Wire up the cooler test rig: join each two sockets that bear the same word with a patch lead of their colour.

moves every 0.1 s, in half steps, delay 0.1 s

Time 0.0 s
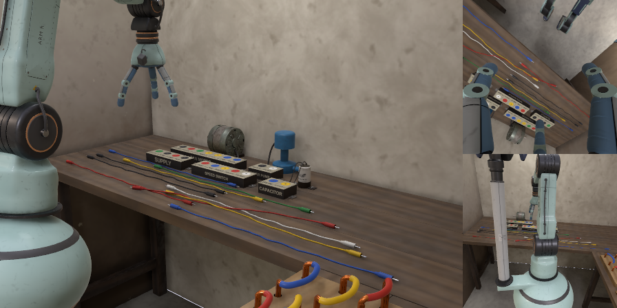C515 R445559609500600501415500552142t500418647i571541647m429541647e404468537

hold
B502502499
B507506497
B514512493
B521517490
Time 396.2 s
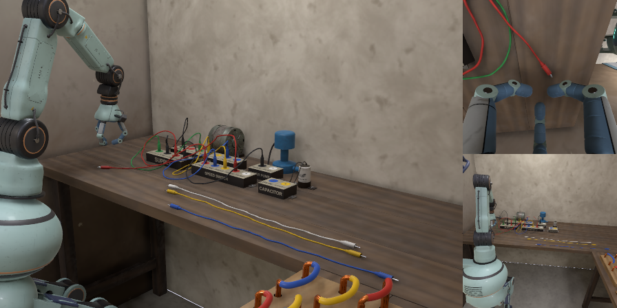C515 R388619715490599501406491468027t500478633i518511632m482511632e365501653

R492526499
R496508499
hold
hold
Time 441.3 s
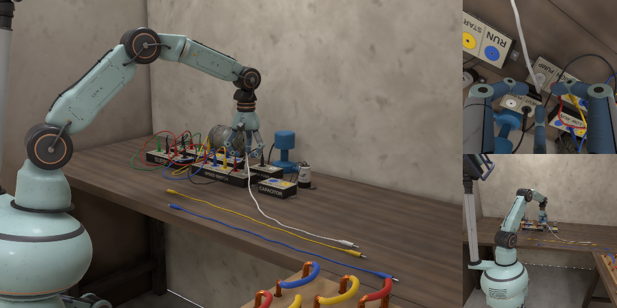C515 R512614667500600500425500567039t500472633i524514633m476514632e436525634

R487442488
R486450486
R486458484
R489474488
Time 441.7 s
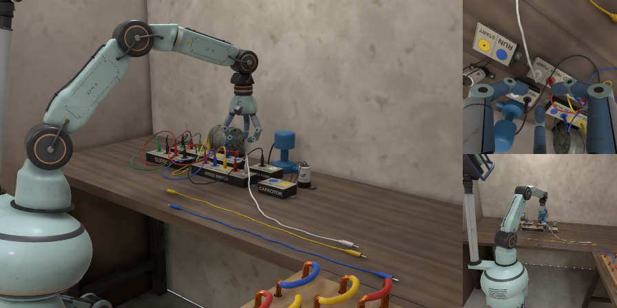C515 R509601664500600500425500567039t500472633i524514633m476514632e431519631

R493486493500500500500
R497496495
hold
R500500500
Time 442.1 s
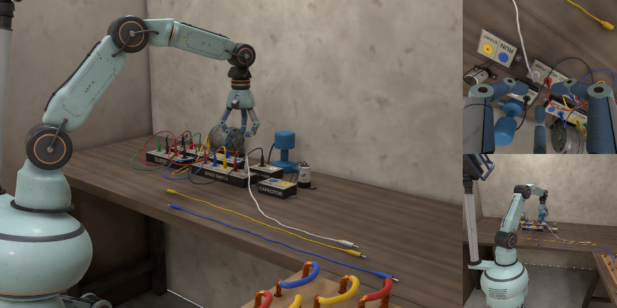C515 R508598662500600500425500567039t500472633i524514633m476514632e428517630

hold
hold
B500497500
B500491500
B500484500
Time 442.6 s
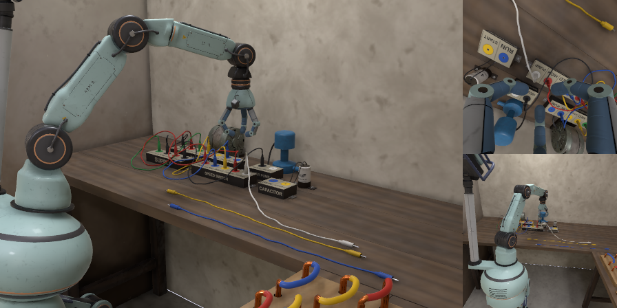C515 R508597662500600500425500567039t500472633i524514633m476514632e429517629

B500477500
B500472500
B499469501
B499467501
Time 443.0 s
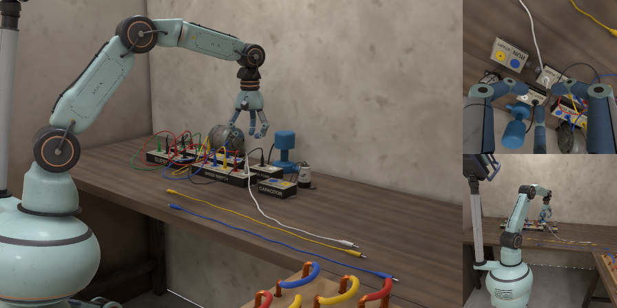C515 R516598655500600500425500567039t500472633i524514633m476514632e436517623

B500467500
B500467500
B500469500
B500473501
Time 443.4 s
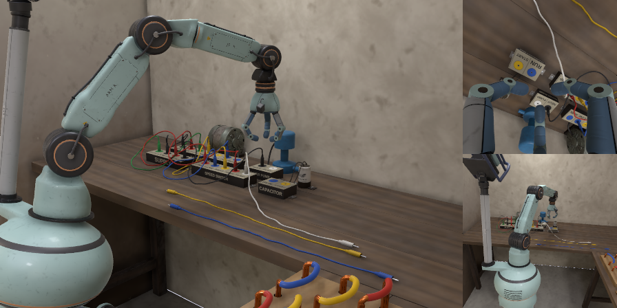C515 R527598645500600500425500567039t500472633i524514633m476514632e446517613

B500477501
B499483500
B499489500
hold
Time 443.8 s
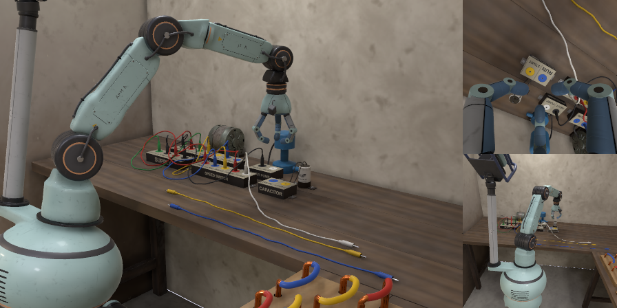C515 R534598639500600500425500566039t500472633i524514633m476514632e454517607

hold
hold
R510506473500508500500t500506500i496498500m504498500 B500499500
R520512444500518500500
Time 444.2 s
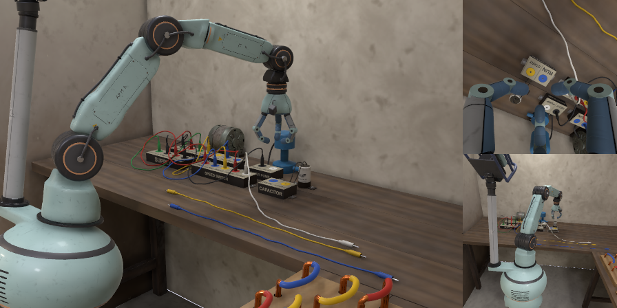C515 R534598638500600500426500567039t500472633i524514633m476514632e455517606

R529518421500538498500i496498500m504498500
R533520410498558498500t500501499i497498499m503498499
R533522408498570498500t500501500i498499500m501499500
R533522408498576498500t500501499i495497498m504497498
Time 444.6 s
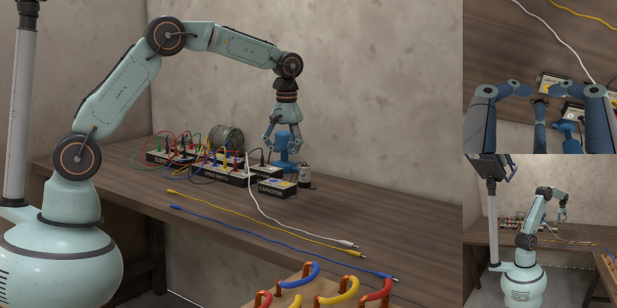C515 R540602620501600500452501588028t500478632i520511632m481511632e458517601

R530522411499578496500t500499500i500500501m500500501
R530520417499578496500t500500501
R529518423501576496500t500500501i502501501
R529518423501578496500
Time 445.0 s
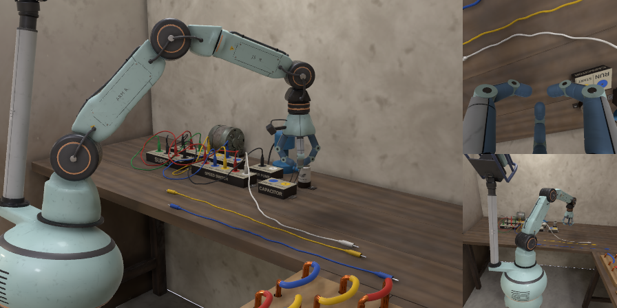C515 R547606601502600498509501600027t500478633i519511633m482511633e462519594

R527516423499578494500
R527518423499578494500
R526518425501578494500
R527518423501578494500
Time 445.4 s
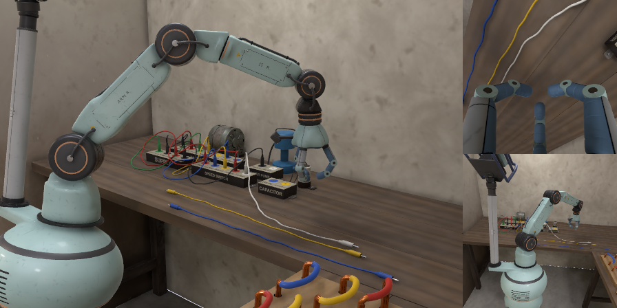C515 R554610584505600497564499577028t500478633i519511633m481511633e467522588

R529518421501576494500
R530520417503578494500
R532522412503578494500
R533524410501576494500
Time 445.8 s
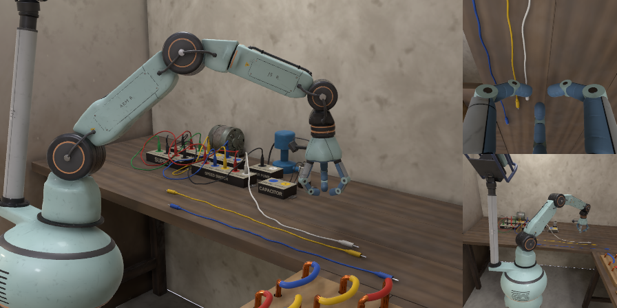C515 R560614567506600496596495529028t500478633i519511633m481511633e472527581

R530526411501568494500
R529528421501554494500
R522528440501532496500
R514526459498514498500
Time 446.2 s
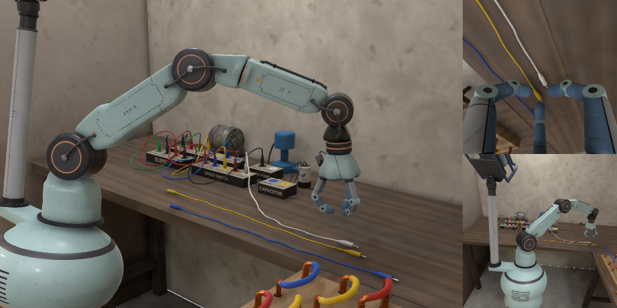C515 R567620548507600494598492483028t500478633i519511633m481511633e479536572

R507516479
hold
hold
hold
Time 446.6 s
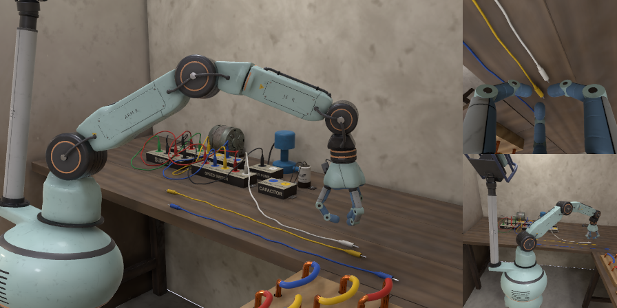C515 R568623544507599493598491480028t500478633i519511633m481511633e482539569

hold
R501528508500496500500
R500554514500492500500
R500566516500492500500
R500562512500494498500
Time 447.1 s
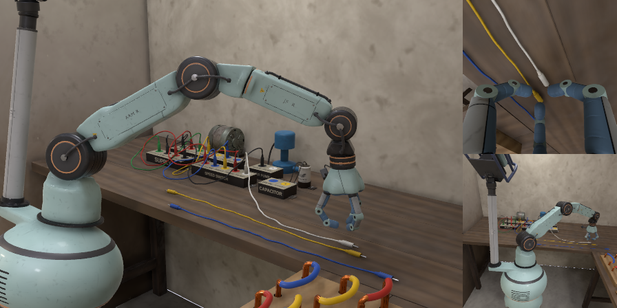C515 R568629546507599493598491482028t500478633i519511633m481511633e483541569

R499548506
R500534502502498500500
R500516500
hold
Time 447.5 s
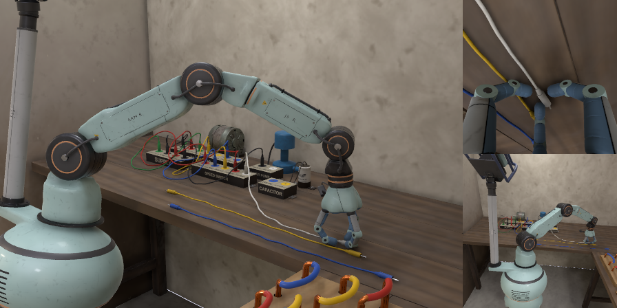C515 R568639548508599494599491485027t500479632i519511633m481511633e485544570

R500504500t500499501
hold
hold
hold
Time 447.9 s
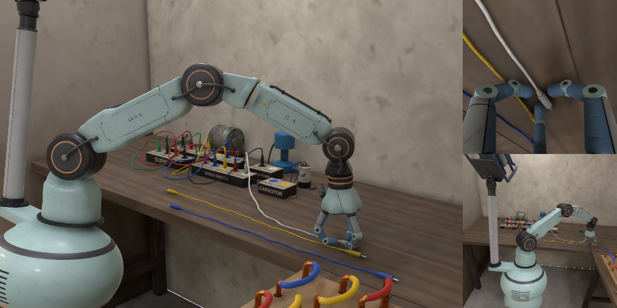C515 R568640548508600494599491486027t500479632i519511633m481511633e485544570

Rt500504501i495498500m505497500
hold
Ri496497500m505497500
Rt500503501i496497500m505497500
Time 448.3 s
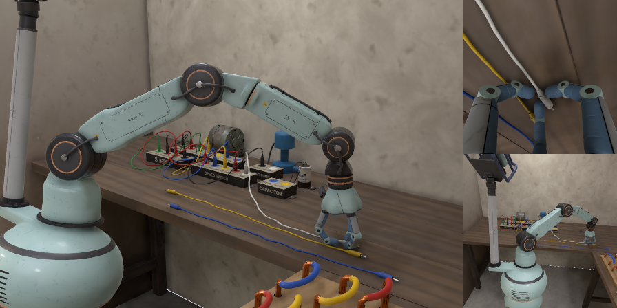C515 R568640548508600494599491486019t500483632i515509633m485509633e485544570

Ri496497500m505497499
Rt500503501i500501500m500500499
Rt500499500i499500499m502499498
Rt500502498i494497496m507497496
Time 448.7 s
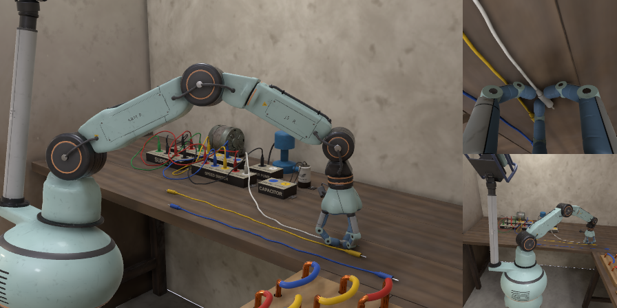C515 R568640548508600494599491486014t500485632i514508633m487507633e485544570

Rt500505497i489493493m512494493
Rt500507496i487492491m513493491
Rt500507496i487493491m513494491
hold
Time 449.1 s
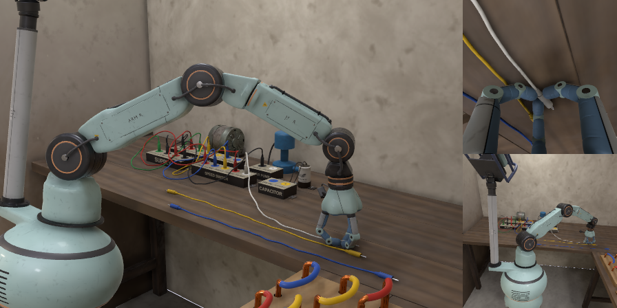C515 R568640548508600494599491485008t500488630i513506632m490502631e485544570

Rt500506497i486493492
hold
hold
hold
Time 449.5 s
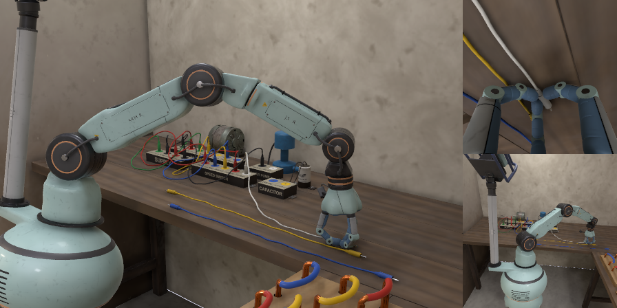C515 R568640548508600494599491485007t500489630i512507632m491500631e485544570

R500498500
R500494500i487492491
R500488500
R500482500
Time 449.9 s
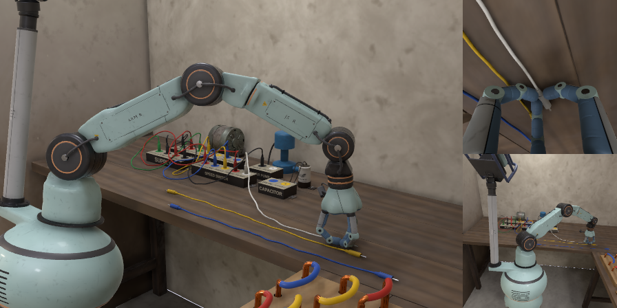C515 R568639548508600494599491485007t500489630i512507632m491500630e485544570

R500480500
R500478500
R500478500
R500482500
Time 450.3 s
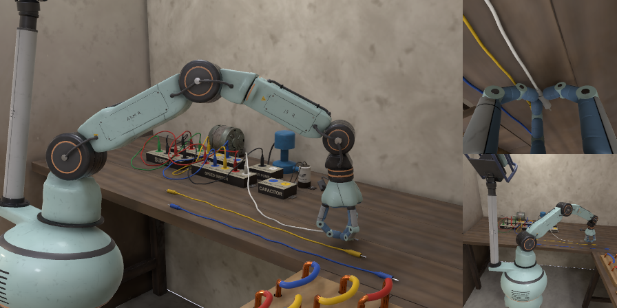C515 R568635548508599494599491485007t500489630i512507632m491500630e484542570

R500490500
hold
hold
hold
R495480509
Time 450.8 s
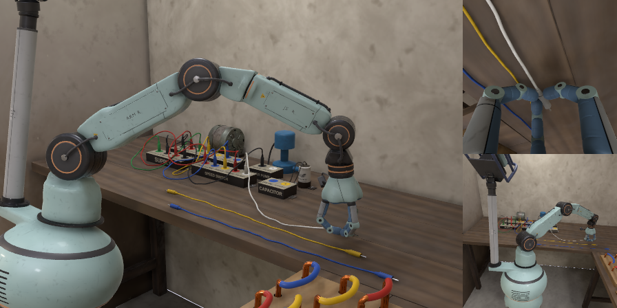C515 R568633548508600494599491485007t500489630i512507632m491500630e483541570

R487458520
R475444535502502498500
R465442548506504499500
R455446564510506499500i487491490m512500493
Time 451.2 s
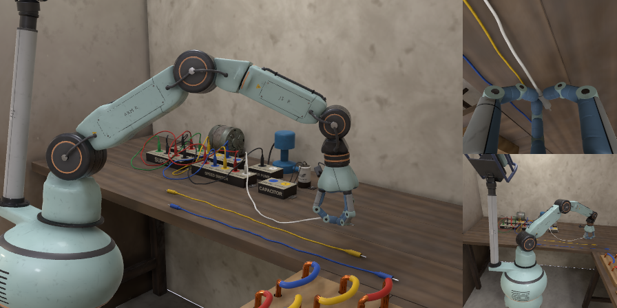C515 R565625552509599495598491485007t500489630i512507632m491500630e479535573

R447458574514506502500
R442468581516508502500
R442476581518508502500
R440478585518510502500
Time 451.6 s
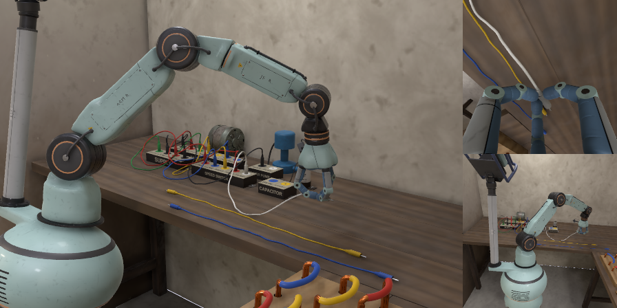C515 R554616567509600503597492479007t500489630i512507632m491500631e468522579

R440480585520510503500
R440480585520510503500
R442480581522510505500
R442482583522512505500
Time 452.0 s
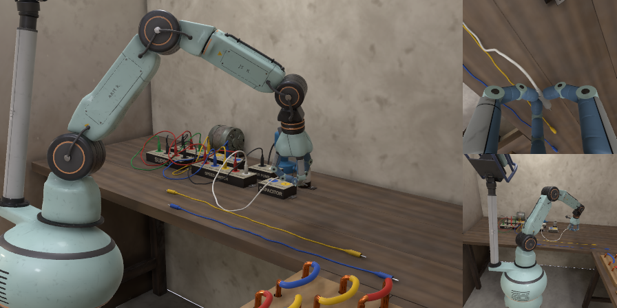C515 R541611586509598516596496471007t500489630i512507632m491500631e457513585

R442482583522512505500
R442480583523512507500
R440480583523512509500
R440480583523512509500
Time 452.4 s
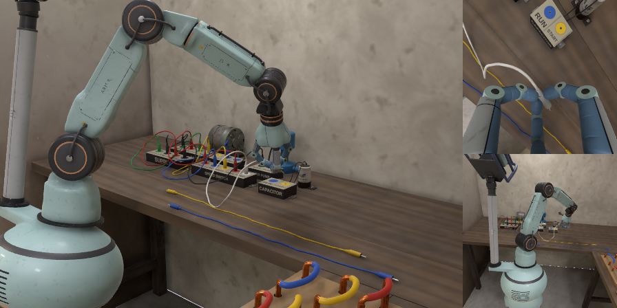C515 R528607604507595531593505463007t500489630i512507632m491500631e446507589

R440480585523514509500
R442482583523514511500
R444482581520512513500
R444482585520512513500
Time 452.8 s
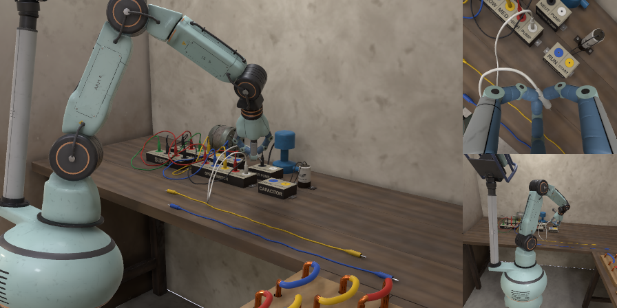C515 R515602623505589545587518455007t500489630i512507632m491500631e436503592

R448480586520512513500
R461482590520512515500
R479486596520512515500
R509490596520512515500
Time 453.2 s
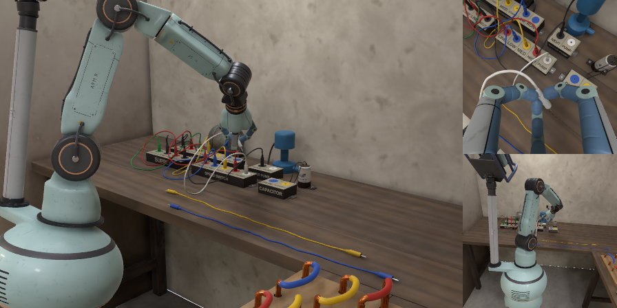C515 R503598642501582557580533450007t500489630i512507632m491500631e430501594

R536492594518512515500i488490490m512501493
R559496587518512515500
R570500580518512515500
R574502577516510514500
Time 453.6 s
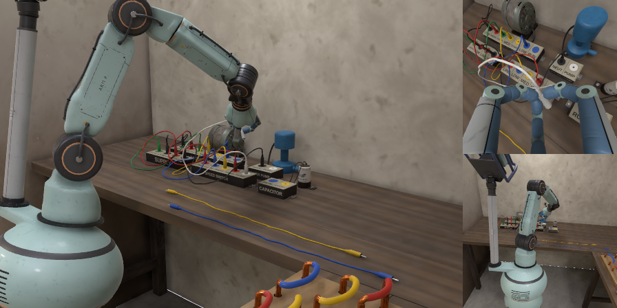C515 R509596663498574567571548449007t500489630i513507632m491500631e439505598

R576504577514510514500
R574514575514510514500
R571526572514510514500
R561552559513510512500
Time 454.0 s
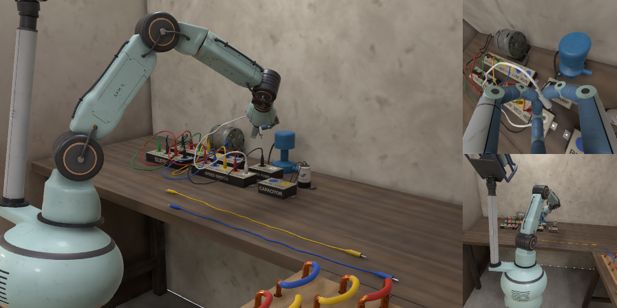C515 R524597680495566575561561450007t500489630i513506632m491500631e454516605

R545576542511508510500
R525582524507506507500
R513578508504504503500
R504562501
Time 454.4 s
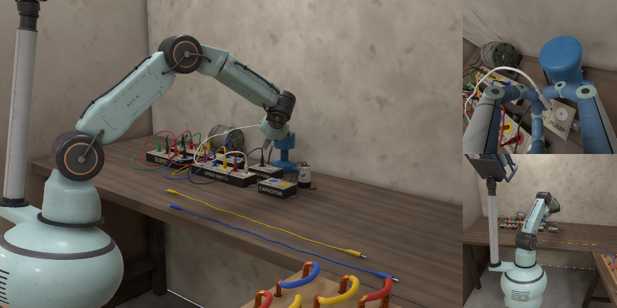C515 R533611690493561579552570451007t500489630i513506632m491500631e467530611

R502546500
R502526500
hold
hold
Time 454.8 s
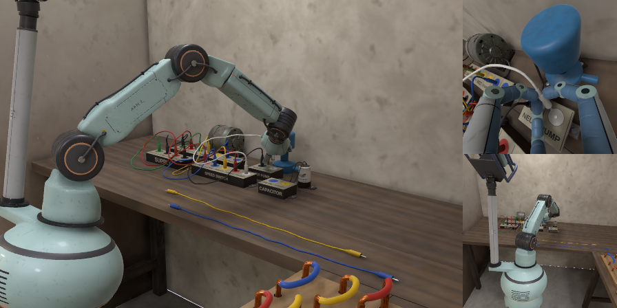C515 R534621690494560580552570451007t500489630i513506632m491500631e470535613

hold
hold
R501508494501508510500
R503518490499514520500
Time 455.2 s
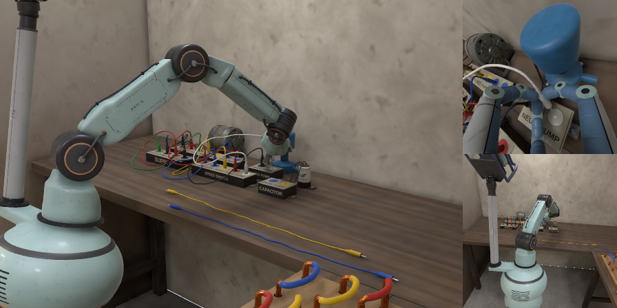C515 R534621690494560580552570451007t500489630i513506632m491500631e470535613

R503516496498510514500
R501510506
R501506510
R501508510
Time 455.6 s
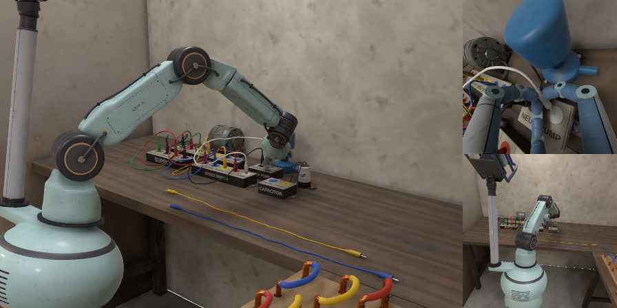C515 R534624690494560580542574447007t500489630i513506632m491500631e471537613

Ri487492490
hold
hold
R500502502
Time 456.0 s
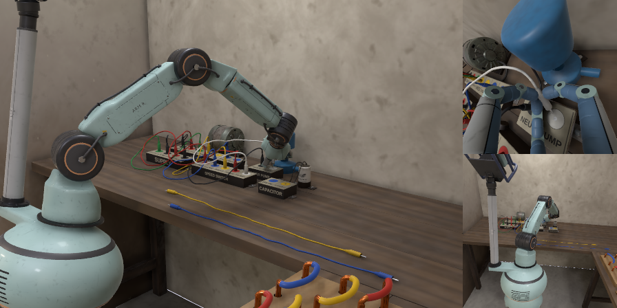C515 R535625691494560580542574447007t500489631i513506632m491500630e472538613

hold
hold
hold
R503500496
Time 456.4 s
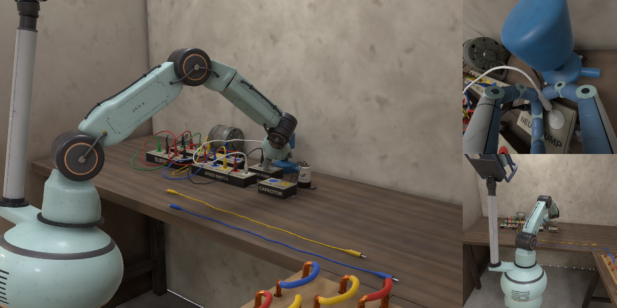C515 R534625691494560580542574447007t500489631i513506632m491500630e472538613

R503500492
R501502490
R499502490t500506496m511502495
R499502492
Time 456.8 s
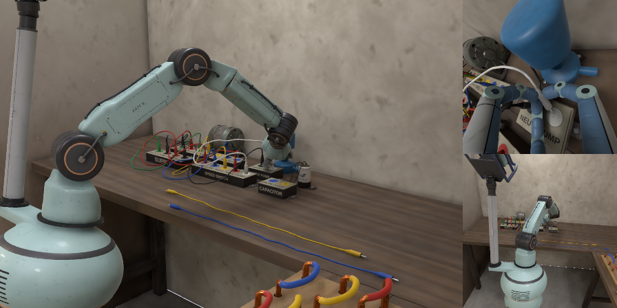C515 R535625690494560580542574447007t500489631i513506632m491500630e472538613

R501504494
R501504496
R500504498
R501500496499502496500
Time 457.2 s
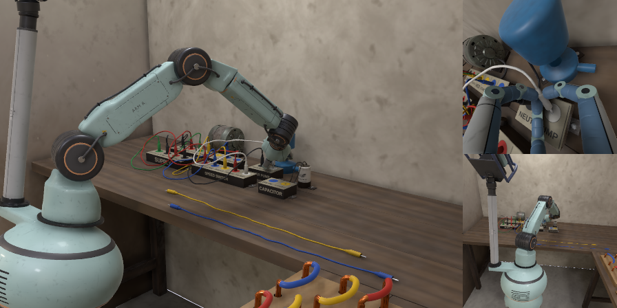C515 R535625689494560580542574447006t500489631i513506632m491500630e472537612

R499498492497504492500
R498498488497506490500t500506495i486493491
R498498486497508490500
R498498484497510492500
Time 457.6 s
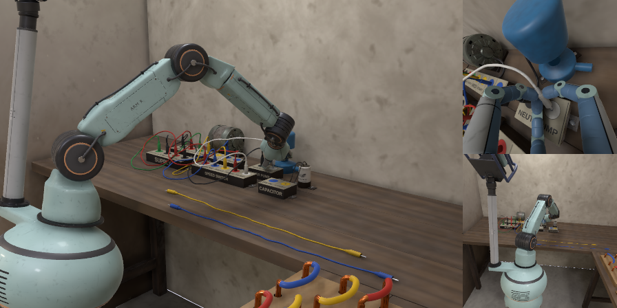C515 R534625687499561579544571445007t500489630i513506632m492500631e470534612

R498500482495510493500
R498502482495510495500
R498504484496510497500
R498506488498508498500
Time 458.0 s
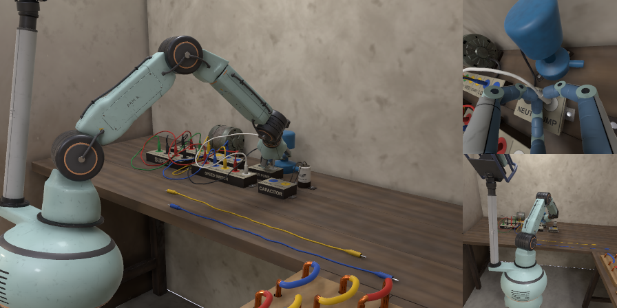C515 R534624684508563577544567440007t500488630i513506632m491499632e466529611

R499506490498506500500
hold
hold
hold
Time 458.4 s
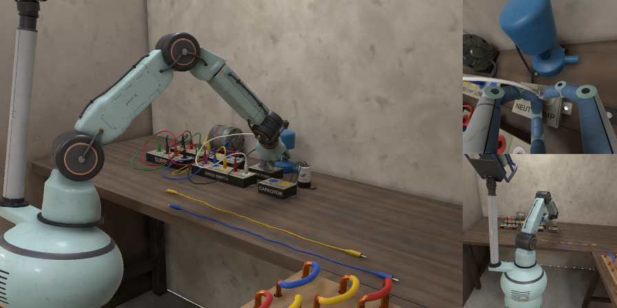C515 R534624682512564576542566438007t500489630i513507633m491499631e465528610

hold
hold
hold
R500502502t500505497m511503493
R499506504
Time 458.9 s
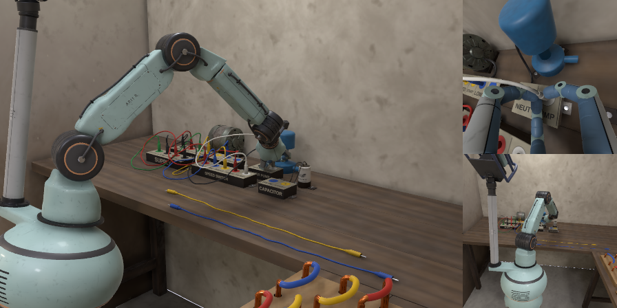C515 R534624682512564576542566438007t500489630i513507633m491499631e465528610

R500508502
R500510500
R500512500
R500512500
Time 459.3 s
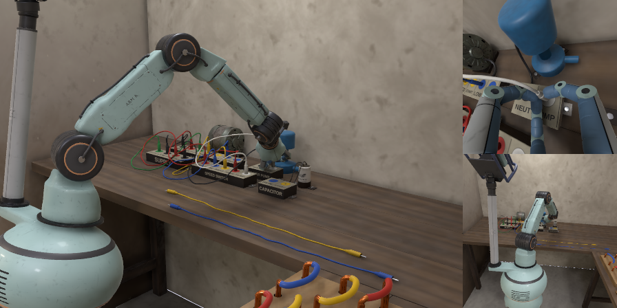C515 R534625683512564576542566438007t500489630i513506632m492499631e465528611

hold
hold
Rt500503499i492496496m505500497
R498506500496500501500t500501500i499500500m501500500
R500502502483498504500t500498500i502501500m498501500
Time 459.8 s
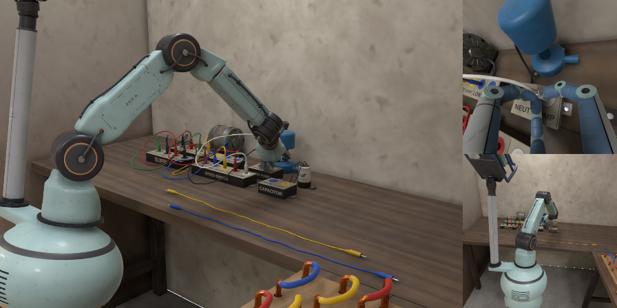C515 R534625682512564576542566438008t500488630i514506632m491498631e465528611

R502498502469496504500t500497500i502502500m497502500
R501494504457494504500
R504488503451494505500
R504486501447494507500t500501500m498502500
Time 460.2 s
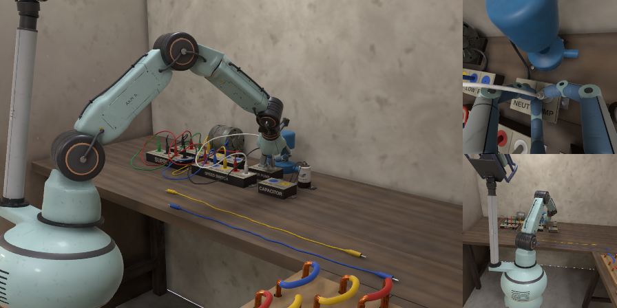C515 R534625683508581558543550425013t500485630i516508633m489500631e463528613

R506486499445496507500t500500501i499500500m496505501
R506490499447496505500t500499502m497506501
R504492501449496503500m498505501
R502494500453496504500m500504501
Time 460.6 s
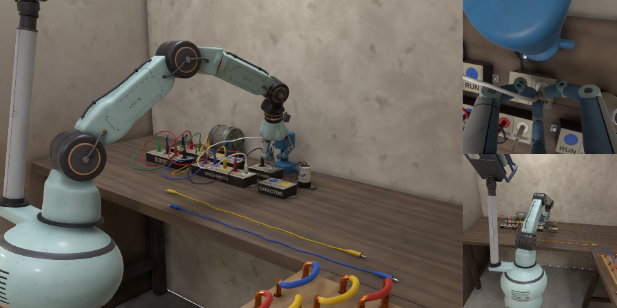C515 R535622682502597524545520413015t500485631i515508633m486505632e464533620

R502498500459496504500t500499501
R500500498475498503500
hold
R498500500
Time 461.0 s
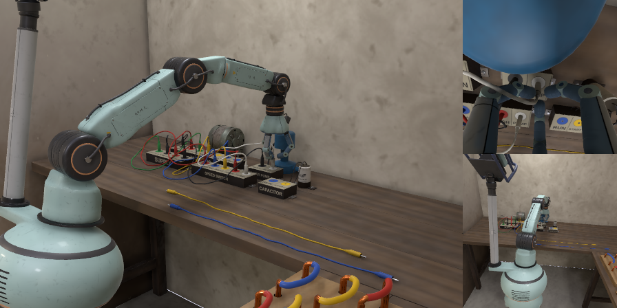C515 R535622681500600500546500411016t500484632i515508633m486508632e467545628

hold
hold
hold
R499500504t500505500i495498500m504498500
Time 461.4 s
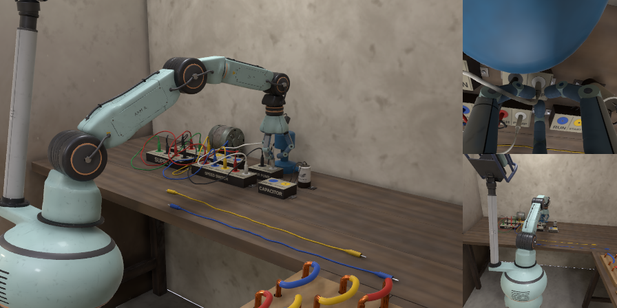C515 R535622681500600500546500411016t500484633i515508633m486508632e467545628

R499502508
Rt500505500i495498500m504498500
R500500502t500502499i496498498m504498498
Rt500507495i490494493m510494493
